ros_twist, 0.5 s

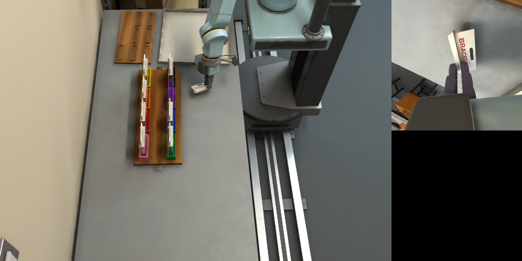R 362 445 42, 7 33 -94, 48 -84 -26, 8. Base. Camera 434 1413 1281, -1 -53 -85, -100 2 0

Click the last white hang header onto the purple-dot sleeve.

twist: {linear: {x: 0.005, y: 0.000, z: -0.022}, angular: {x: 0.08, y: 0.11, z: 0.12}}
gripper: {position: 0.000}
cmd_vel: {linear: {x: 0.000, y: 0.000}, angular: {z: 0.000}}
